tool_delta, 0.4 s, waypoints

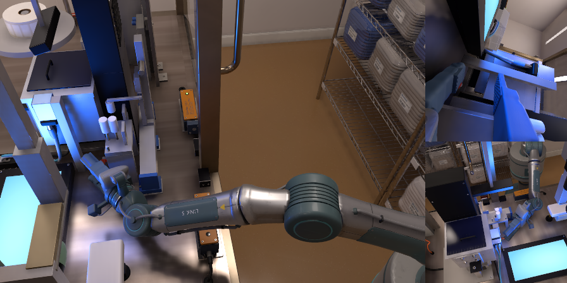R -323 760 640, -69 0 73, -1 -100 -1, 59. Camera 848, 0 73 68, 100 0 0

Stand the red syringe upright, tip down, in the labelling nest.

R509497492501507501503
